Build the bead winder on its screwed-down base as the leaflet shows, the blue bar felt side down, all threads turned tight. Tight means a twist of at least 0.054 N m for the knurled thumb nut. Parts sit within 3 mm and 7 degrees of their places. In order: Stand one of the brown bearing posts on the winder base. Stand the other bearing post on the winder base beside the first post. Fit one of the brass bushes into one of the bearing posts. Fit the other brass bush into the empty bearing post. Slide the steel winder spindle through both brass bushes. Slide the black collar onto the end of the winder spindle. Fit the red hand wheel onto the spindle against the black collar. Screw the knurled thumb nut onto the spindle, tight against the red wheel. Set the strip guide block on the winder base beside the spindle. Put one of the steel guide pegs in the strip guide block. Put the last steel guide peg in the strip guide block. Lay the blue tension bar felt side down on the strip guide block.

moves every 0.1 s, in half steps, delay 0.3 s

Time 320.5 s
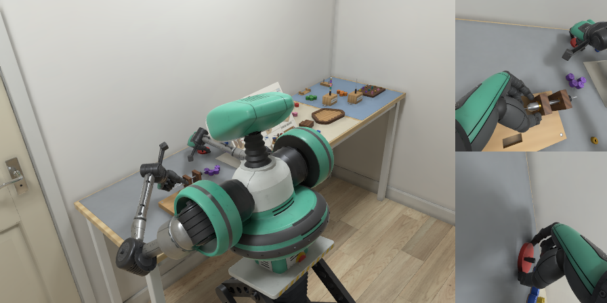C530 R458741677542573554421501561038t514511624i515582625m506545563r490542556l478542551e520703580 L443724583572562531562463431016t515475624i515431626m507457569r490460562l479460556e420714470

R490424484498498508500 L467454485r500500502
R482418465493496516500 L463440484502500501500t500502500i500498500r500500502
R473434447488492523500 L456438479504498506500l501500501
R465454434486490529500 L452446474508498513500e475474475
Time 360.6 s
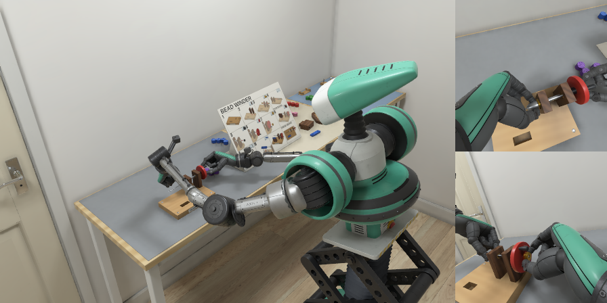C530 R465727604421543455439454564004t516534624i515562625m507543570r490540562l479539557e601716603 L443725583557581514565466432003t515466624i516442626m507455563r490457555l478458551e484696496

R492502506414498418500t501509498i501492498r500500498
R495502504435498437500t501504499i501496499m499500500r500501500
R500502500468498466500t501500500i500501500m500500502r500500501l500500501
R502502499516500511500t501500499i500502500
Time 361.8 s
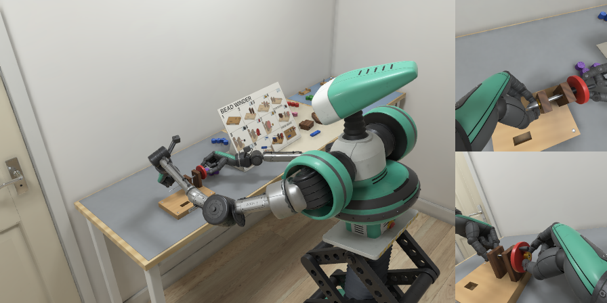C530 R465727604422543455438455564004t516535624i515563625m507543571r490541562l479540556e601716603 L443725583557581514565466432003t516466624i516442626m507455563r490457555l478458551e484696496

R491502508416500419500m500500497r500501497l500500498
R493502505427498427500m500500497l500501498
R498502501457498458500
Ri501492498m500501498r500501498l500501498
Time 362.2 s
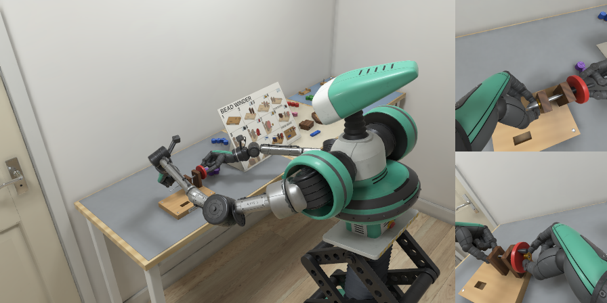C530 R465727604435547440431498573004t515534624i515562625m507543567r490540559l479540554e598713604 L443725583557581514565466432003t516466624i516442626m507455563r490457555l478458551e484696496

hold
R497502499502500499500
R497502499t502511497i501493498m500501499r500501499
Rt502509497i501494498l500501500
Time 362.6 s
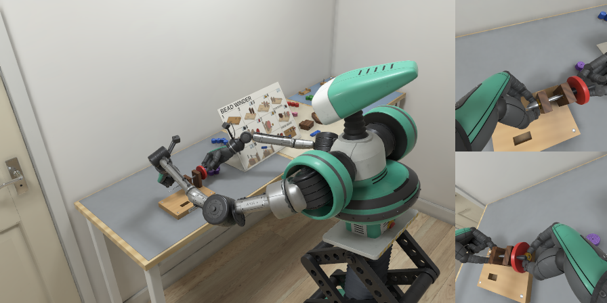C530 R465727604447544428435534568004t515534624i515562625m507544564r490542557l478541552e590705604 L443725583557581514565466432003t515466624i516442626m507455563r490457555l478458551e484696496

hold
R500502500499500498500t501506498i501497499
R499502498497500497500t500501500i500499500l500499500
R499500498508500508500t499500500i500501500
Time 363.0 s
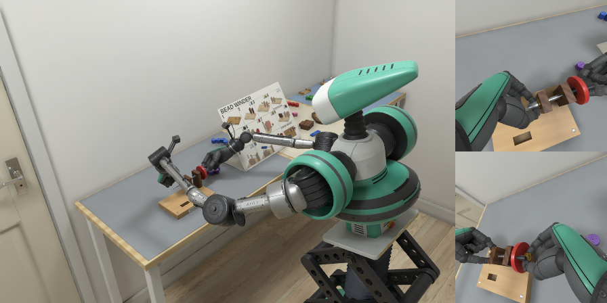C530 R465727604447545428436534568005t515533624i516561625m507545563r490543556l478542551e590705604 L443725583557581514565466432003t515466624i516442626m507455563r490457555l478458551e484696496

R501498497542500541500t500499500i500502500
R507498495574502570500t500504499i500499500m499498511r500498510l501498508
R509500492587502584500t500509498i500495499m500498509r500498509l501498507
R509500492577500576500t501513497i501490498m500500504r500499504l501500503
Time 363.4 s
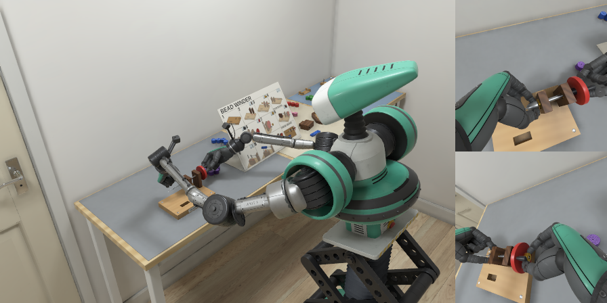C530 R465727604446546430434529570007t515531624i516562625m507545563r490543556l478541551e590705604 L443725583557581514565466432003t515466624i516442626m507455563r490457555l478458551e484696496

R507500495547500547500i501490497m500500497r500500497l501501498
R502498499508500509500t500510497r500500497
R495498504463500466500m500500497r500500497l501501498
R492496506430500435500t500509497m500500497r500500497l500501498e468478501
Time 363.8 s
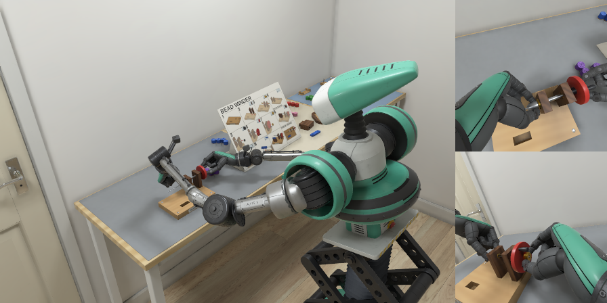C530 R465727604422543454438456565004t516534624i515562625m507544570r490541563l478540557e601716603 L443725583557581514565466432003t515466624i516442626m507455563r490457555l478458551e484696496

R492500506414500420500t501510497m500500497l500500498
R493502505422498423500t501507498i501494498m500500499r500500499l500500499
R498502501450498450500t500502500i500499500m500500501r500500501l500500501
R500500500490500487500t501500500i500501500m500500502
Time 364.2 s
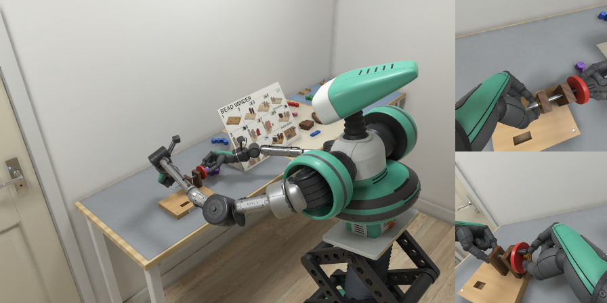C530 R465727604434547441431495573004t515533624i516561625m507543566r490541559l479541553e599714603 L443725583557581514565466432003t515466624i516442626m507455563r490457555l478458551e484696496

R504500498537500534500t501499500i500502500
R505498496571500567500t501501500i500500501m500500504r500499503l500499503
R508500494586502580500t501504499i500500501m500500507r500500507l501498506
R508498492579502577500t500509498i500496499m500500505r500500505l501499504
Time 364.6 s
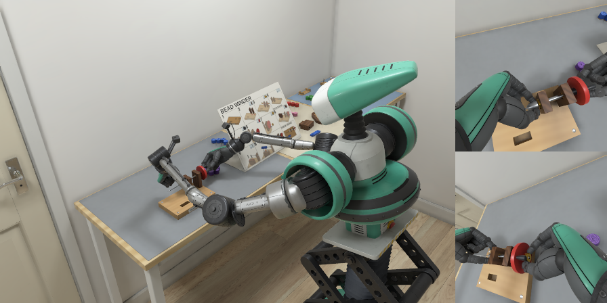C530 R465727604446545429435530569006t514531625i516562625m507543567r490541559l478541554e590706604 L443725583557581514565466432003t515466624i516442626m507455563r490457555l478458551e484696496

R506502493553500551500t500513497i501492497m500501500r499501499l500500499
R504500498517500519500t500509498i501493498m500500497l500500497
R497498503471500473500t500509497i501492497m500500497l501500497e490500493
R493498505434500439500t500506498i501494498m500500497r500500497l501501498
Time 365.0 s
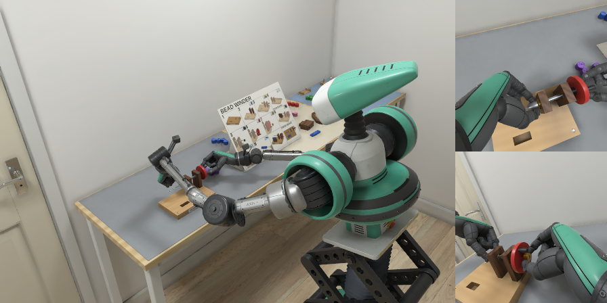C530 R465727604423544454437458565005t516533624i515563625m507543573r491540565l479539559e601716602 L443725583557581514565466432003t515466624i516442626m507455563r490457555l478458551e484696496

R492500508417500421500t500503499i500498499m500500497l501501498e448458505
R493504505419500420500t500503500l500500499e432434510
R496502502445498443500t501502500i500499500m500500501r500500501l500499501e446444506
R499500498480498478500t501501500i500501500m500500502
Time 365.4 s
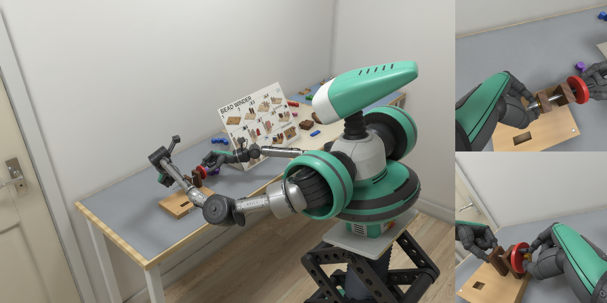C530 R465727604433547442431491572005t515533624i515562625m507543569r490541561l479540555e599715602 L443725583557581514565466432003t515466624i516442626m507455563r490457555l478458551e484696496

R502498499529500527500t501500499i500502500
R505496498567502562500i500499501m499500503r500500503l500500502
R508498494582502578500t501503499i500501500m499500505r500500505l500500504
R508500492582500578500t500508498i500497499m499500504r500500504l500500503
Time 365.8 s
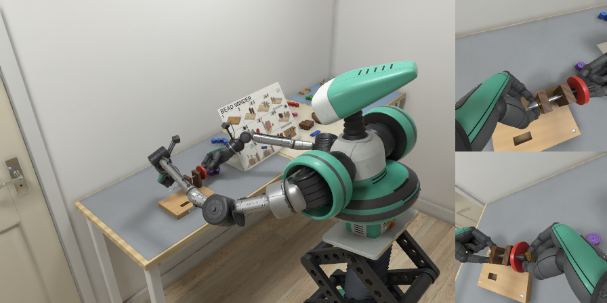C530 R465727604447545428435533569006t514532625i515563625m507543569r490541561l479539555e589706603 L443725583557581514565466432003t515466624i516442626m507455563r490457555l478458551e484696496

R506502493560500557500t501512497i501493497m500501499r500500499l501500499
R505502498528502529500t500512497i501490497m500500497
R499500503484500488500r500500497e497500497
R495498504446498452500t500506499i501494499m500500497r500500497l501501498e481482506
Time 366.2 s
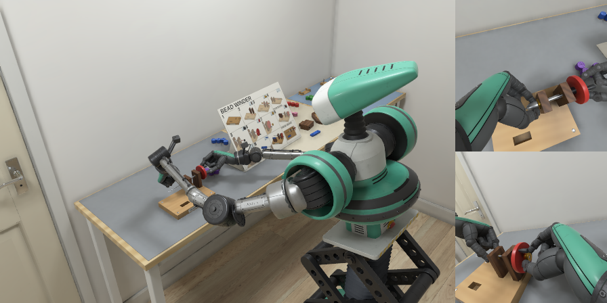C530 R465727604424544453436460566005t516534624i515564625m506543573r490540565l478539559e600716602 L443725583557581514565466432003t515466624i516442626m507455563r490457555l478458551e484696496

R492500506424498426500t500505499i501496499m500500497l500500498
R491504508416500417500t500505499i500497500
R495504502434500433500t500503499i500499500m500499500
R497500499464498463500t500501500i499500500m500500502r500500501l500500501
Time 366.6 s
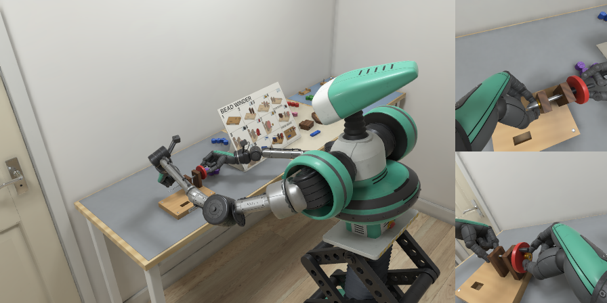C530 R465727604431546445432483571004t515534624i516562625m506544569r490540561l479540555e600715603 L443725583557581514565466432003t515466624i516442626m507455563r490457555l478458551e484696496

R500500500510500507500t501500500i500501500e509502505
R504498498552502549500i500502500m500500504r500500504l500500503
R508498494579502577500t501499500i500498501m500500505r500500504l500500503
R509498492590500585500r500501503
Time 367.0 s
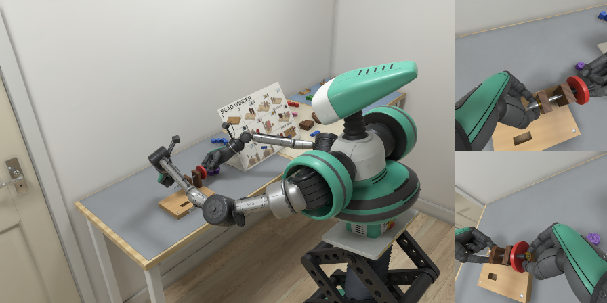C530 R465727604448544427436535568005t514533625i515563625m506543569r490540561l479540555e590706604 L443725583557581514565466432003t515466624i516442626m507455563r490457555l478458551e484696496

R508500492571500567500t500500499i500497500r500500502l500500502
R504500494538500538500
R500498500493500494500
R495498504449500453500t499502500l501500501e481490497
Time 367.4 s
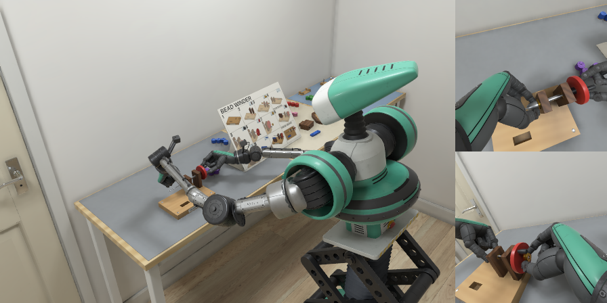C530 R465727604425545452435464567007t515531625i515562626m506543574r490541565l478540558e600715603 L443725583557581514565466432003t515466624i516442626m507455563r490457555l478458551e484696496

R493498505420500426500t499502500
R492500506413500416500t500504499i500496499
R495500502432498434500t501503499i500497499
R499500498464498463500t501500500i500501500
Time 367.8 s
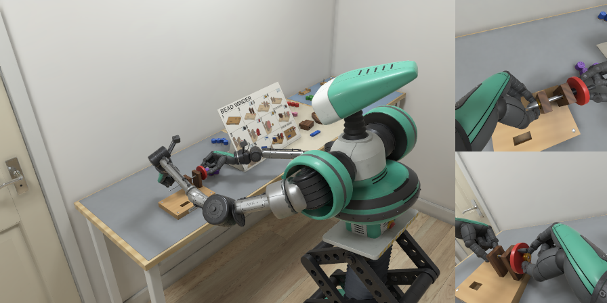C530 R465727604430547445432482571007t515530624i516562625m506543574r490540566l479539559e600715603 L443725583557581514565466432003t515466624i516442626m507455563r490457555l478458551e484696496

R504500498510500507500t501497500i499504500
R505498498554500548500t501500500i500503500e551542506
R509498496580500574500t501502500i500500501
R509498492586500582500t501506499i501496499
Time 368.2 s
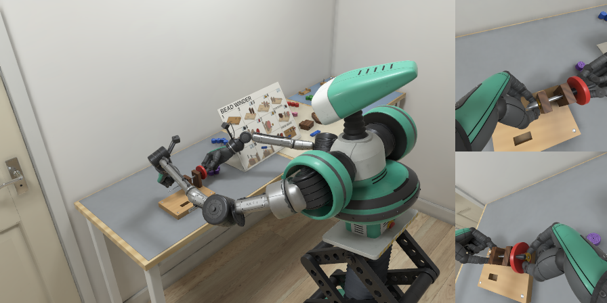C530 R465727604447544427436536568007t514531624i516561625m506543574r490540566l479539560e589706603 L443725583557581514565466432003t515466624i516442626m507455563r490457555l478458551e484696496

R508500492569502568500t501509498i501492498m500500497r500500498l500500498
R504502494540502541500t500501500i500499500m500501500r499500500l500499500
R500500500498500501500m500500501r500500501
R495500504455498457500t499502499i500498499m500500501r500500501l500500501e485490500
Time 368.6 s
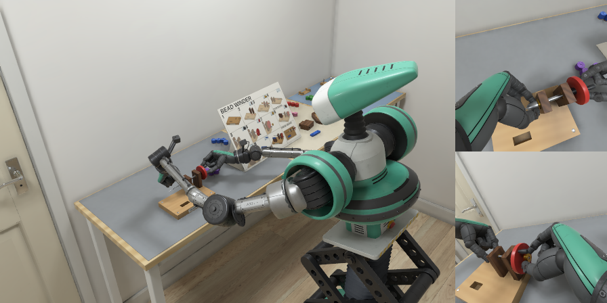C530 R465727604425545451435465567006t515531624i516561625m506543574r490540566l479539560e600715603 L443725583557581514565466432003t515466624i516442626m507455563r490457555l478458551e484696496

R492500506425498428500t500508498i501493498m500500498r500501498l500501498
R492500506416500417500m500500497r500500497l501500497
R495500504427500429500t501504499i500497499m500500499r500500499l501500499
R498500501457498458500t501500500i500501500m500500502r500500502l500500501
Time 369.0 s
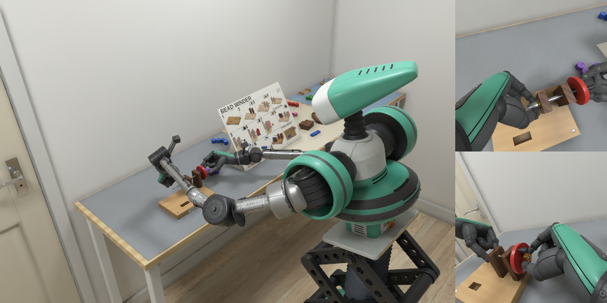C530 R465727604429546446432479571006t515531624i516561625m506544574r490540566l479539560e600716603 L443725583557581514565466432003t515466624i516442626m507455563r490457555l478458551e484697496

R502502499498498496500t501499500i500502500m500500502r500500502l500500502
R504498498546500541500t501498500i500503500e544534505
R507498497577502571500t501504499i500498499
R509498492586502582500t500510498i500493499m500500498r500500498l500500499
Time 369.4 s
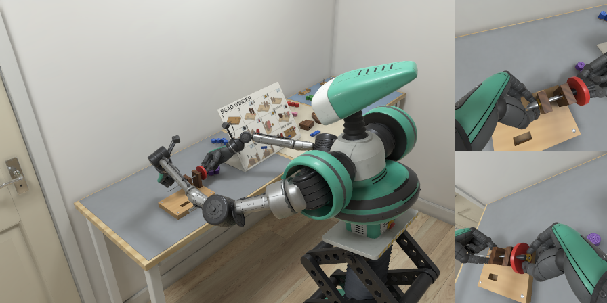C530 R465727604448544427436536568007t514530624i516561625m506544573r490540565l479539558e589707603 L443725583557581514565466432003t515466624i516442626m507455563r490457555l478458551e484696496

R509502490575502572500t500514496i501489497m500500497r500500497l500500497
R506502493546500545500t500512497m500500497l501500497
R502500499508500509500i502489496m500500497r500500497
R495498504463500466500m500500497r500500497l501501498
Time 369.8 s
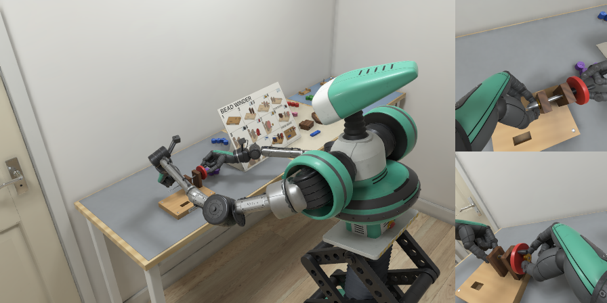C530 R465727604426546450434469569006t516532624i515561625m507544573r490540565l479539559e599715602 L443725583557581514565466432003t515466624i516442626m507455563r490457555l478458551e484696496

R493500505430500435500i502490497m500500497l500500498e466478497
R492502506414498420500m500500497r500500497l500500498e444446512
R493502505423498424500m500500497l500500498
R498502501453498453500i501492498m500500497r500501497l500501498
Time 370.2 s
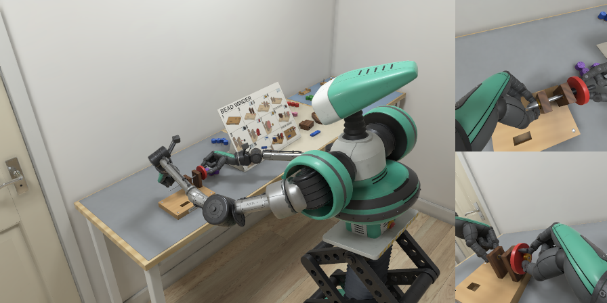C530 R465727604428546448433475570005t515532624i516560625m507544569r490540561l479540555e600717602 L443725583557581514565466432003t515466624i516442626m507455563r490457555l478458551e484696496

Rt502510497i501493498m500500497l500501498
Rt501509498i500494498m500500497
R499500498t501505499i500498499m500501499r499502499l500501499
Rt501504499m500500501r499501501l500501501
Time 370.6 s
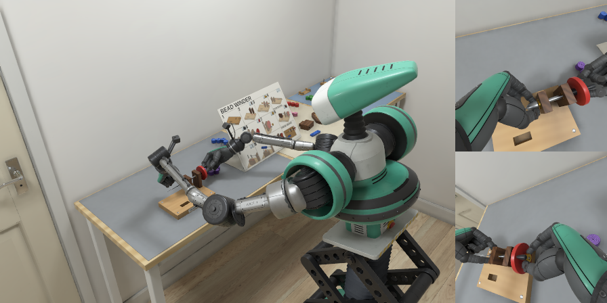C530 R465727604447544428436535568005t515532624i516560625m507544565r491540558l479540553e590707603 L443725583557581514565466432003t515466624i516442626m507455563r490457555l478458551e484696496

Rl500500501
R499500498499500498500t500502500i500499500r500500501
R500500500497500497500t499500500i500499500m500500499r501499499l500499499
R500500500520500520500t500499500i500501500
R503498497556500554500t500501500i499501501m500499504r500499504l501499503
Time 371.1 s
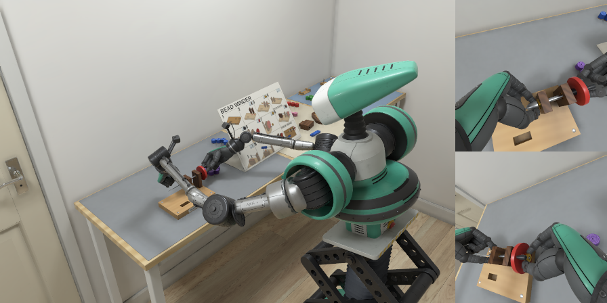C530 R465727604447545428436534568006t515531624i516561625m507544565r490542558l478541553e589707603 L443725583557581514565466432003t515466624i516442626m507455563r490457555l478458551e484696496

R508500494579502575500m499499510r500499509l501499508
R509500492583502579500t500505499i499500500l501499507
R508500492568502564500t500508498i501495498m500501504r500500503l500500503
R505500496538502538500t499502500i500499500m500501502r500500501l500500501
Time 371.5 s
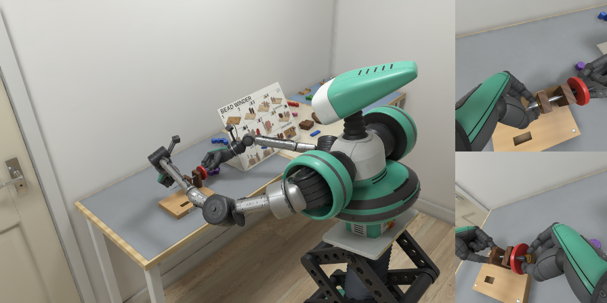C530 R465727604441547435432513572009t515529625i516561625m507544565r491540558l478540553e594711603 L443725583557581514565466432003t515466624i516442626m507455563r490457555l478458551e484696496

R500500500498500501500t499501500
R495498504456498460500e486482508
R493498505427498434500
R491498508416500419500i500499499
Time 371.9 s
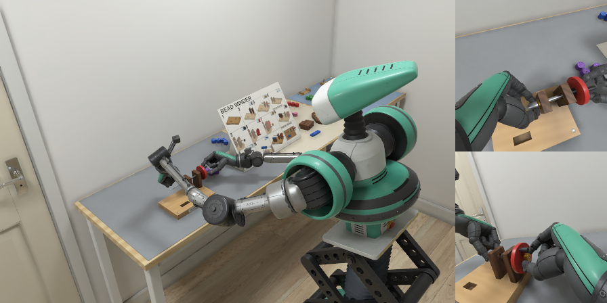C530 R465727604421543456439453563006t516532624i515562625m506544573r491540565l479539559e601717602 L443725583557581514565466432003t515466624i516442626m507455563r490457555l478458551e484696496

R493500503424500426500t501498499i500502499
R497498499454498455500t501497499i500504499
R502500499495498493500t501497499i499505500
R504500498543500538500t501497500e540532506
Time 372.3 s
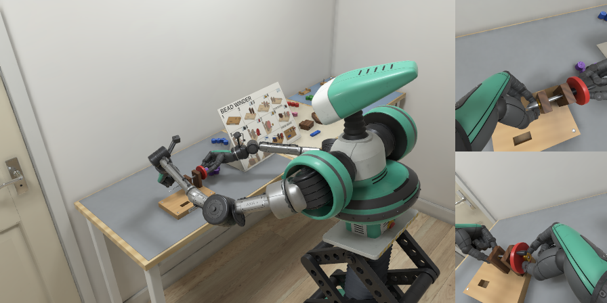C530 R465727604439547436432509572007t514531625i515562626m506544574r491540566l479539560e595711604 L443725583557581514565466432003t515466624i516442626m507455563r490457555l478458551e484696496

R507498497574502570500t501503500i500498500
R512500493589502583500
R509500492579502575500t500509498i501493498m500500497r500501498l500500498
R506502493549500546500t500511497i501491497r500500497l501500497
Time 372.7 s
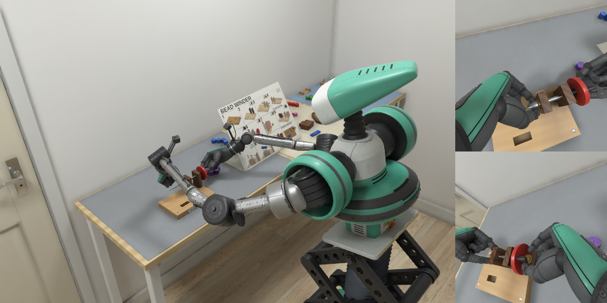C530 R464727604443546432433520571012t515528624i515566625m506544574r491540566l479539560e592708604 L443725583557581514565466432003t515466624i516442626m507455563r490457555l478458551e484696496

R501500497508500509500i501493498m500500497
R497498503463500466500i501493498m500500497r500500497l501501497
R493498505429500433500m500500497r500500497e469476503
R492500508414498420500t501508498m500500497l500500498e445444513
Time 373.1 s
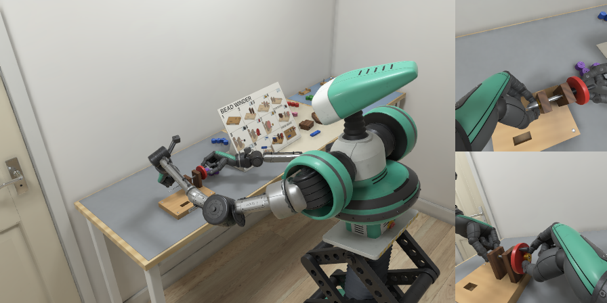C530 R465727604421543455439453564006t516532623i516561624m506544572r491540564l479539558e601716603 L443725583557581514565466432003t515466624i516442626m507455563r490457555l478458551e484696496

R493502505421498425500t501506499i501496499m500500499l500500499
R498502501450498450500t500502500i500499500m500500501r500500501l500500501
R501502497490500487500t500499500i500501500m500500502
R504500498539500533500t501500500
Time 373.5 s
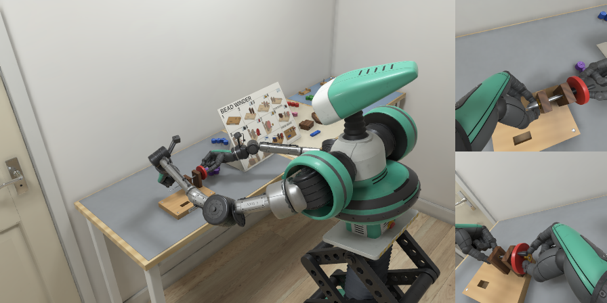C530 R465727604438547437432506573005t515532623i516560624m506544569r491540561l479540555e595711603 L443725583557581514565466432003t515466624i516442626m507455563r490457555l478458551e484696496

R507498495573500566500t501502500i500502501m500499505r499500504l500499504
R508498494586502580500t500507499i500497500m500499503r499500503l500500502
R508500492579502577500t500511497i501493498m500500498r499501499l500500499
R506502493553500551500t500511497i501491497m500500497r500500497
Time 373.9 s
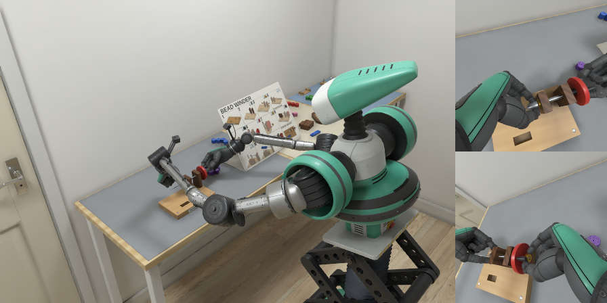C530 R465727604443546432433522571008t515530624i516561624m506544570r491540562l479540556e592709604 L443725583557581514565466432003t515466624i516442626m507455563r490457555l478458551e484696496

R502502499517500519500t500510497i501491497m500500497r500500497
R497500503471500473500m500500497r500500497l501501498e491498495
R493500505436500439500t499504499i500497499m500500497l501501498
R492502506417500421500m500500497r500501497l500501498
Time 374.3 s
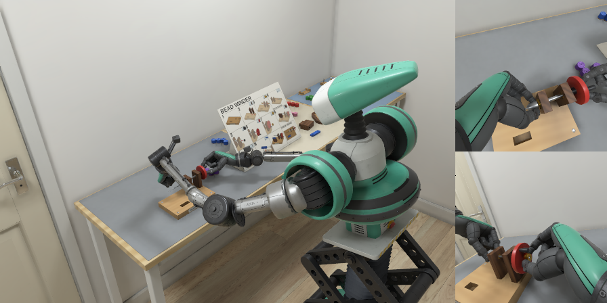C530 R465726604422543455438455564004t516533624i516561624m507544570r490540562l479540556e601716603 L443725583557581514565466432003t515466624i516442626m507455563r490457555l478458551e484696496

R492504506417498421500t500503500i500498500r500501499
R496502502443498444500t500502500i500499500m500500501r500500501l500500501
R499500498480500478500t501501500i500501500
R502500499528500525500t501500499i500502500e529520507
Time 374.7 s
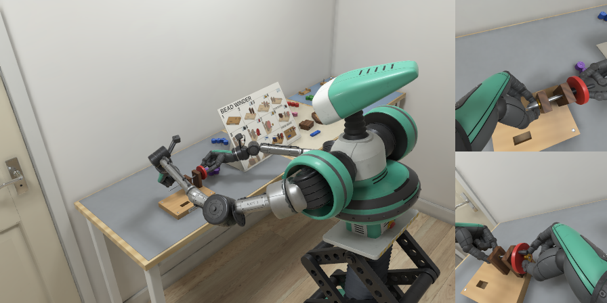C530 R465726604436547439431502573005t515532624i516561624m507544567r490540560l479541554e596713602 L443725583557581514565466432003t515466624i516442626m507455563r490457555l478458551e484696496

R505498498567500562500t501502499i500501500m499500507r500500506l500498505
R508500494583502579500t500507498i500496499m500500505r500500504l500499504
R508500492583502579500t500511498i501493499m500501500r500501500l501500500
R506500493560502557500t500511498i501492498m500500497r500500497
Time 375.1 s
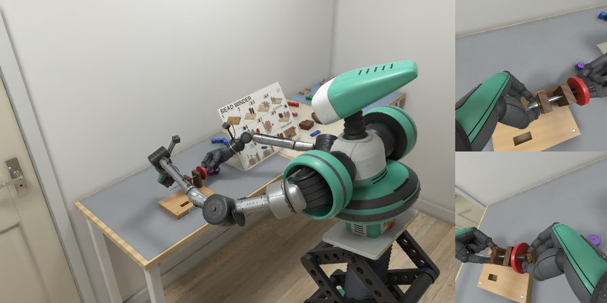C530 R465726604444546430434526570007t515531624i516562625m507544568r490540560l479541555e591708603 L443725583557581514565466432003t515466624i516442626m507455563r490457555l478458551e484696496

R504500498530502528500i501491498m500500497r500500497
R498498501484500488500t500510497i502490497m500500497r500500497l500500498e496496502
R495498504445498450500m500500497l500500498e480480509
R492500506422498427500t500508498i501493498m500500497r500500497l500500498
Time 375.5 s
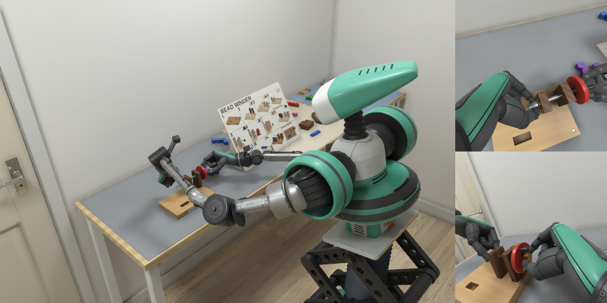C530 R465727604422543454438456565004t516534624i516562625m507544570r490541562l479540556e601717602 L443725583557581514565466432003t515466624i516442626m507455563r490457555l478458551e484696496

R490504507416500417500t501507498i500494498
R495502502434498433500t500504499i500497499r500500499
R497502499464498463500t500501500i500501500m500500501r500500501l500500501
R499502498510500507500t501500500i500502501
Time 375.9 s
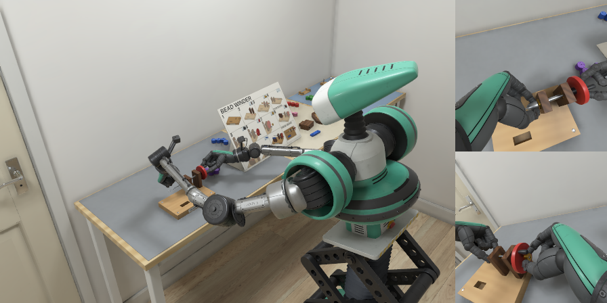C530 R465727604434547441431494572004t515533624i516561625m507544567r490541559l479540554e598713604 L443725583557581514565466432003t515466624i516442626m507455563r490457555l478458551e484696496

R503498497554502548500t500501500i499503501m500500504r500500504l500499503e549542502 Lt501480493
R507498495581502576500t501506499i500499500m500500507r500500506l500499505
R509500492590500585500t500511497i500493498m500500504r500500503l501500503
R507502490569500568500t500513496i501490497m500500498r500501498l501501498
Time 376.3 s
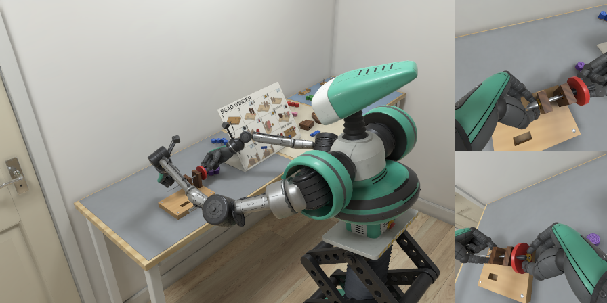C530 R465726604446545429435531569007t515531625i516562625m507544567r490540560l478540554e591707604 L443725583557581514565466432003t515466624i516442626m507455563r490457555l478458551e484696496

R504502494538500538500t499499500i500499501m499500502r500500502l500500502
R498500501493500494500t499497500m499500502r500500502l500500502
R495500504449500453500t499497500m500499503r500500502l500500502
R493500503420500426500t498499500i500498500m500500502r499500501l500500501e459464507
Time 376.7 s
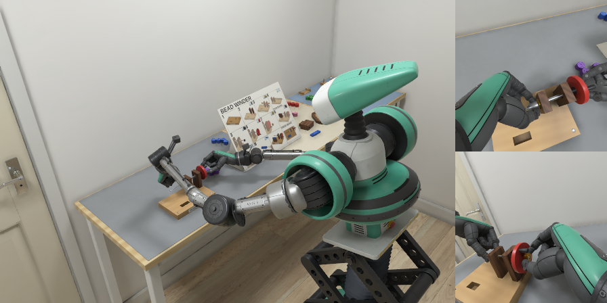C530 R465726604423544454437459566004t516534624i515562625m507544571r490540563l479540557e601716603 L443725583557581514565466432003t515466624i516442626m507455563r490457555l478458551e484696496

R491500504413498416500i500498499e435436511
R495498502434498433500t499496500i499503499r500500501e437438506
R499500498464498463500t501496500i499505499
R502500499510500507500
